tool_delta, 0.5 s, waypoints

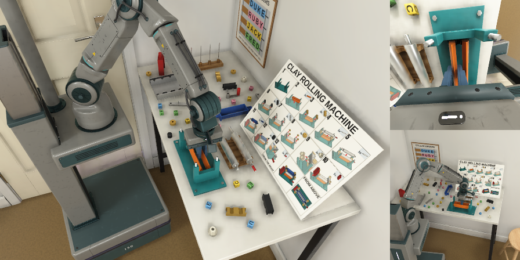R 23 749 621, -2 100 8, -95 1 -32, 11. Camera 796, 0 72 70, 100 0 0

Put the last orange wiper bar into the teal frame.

R500500506500500500489
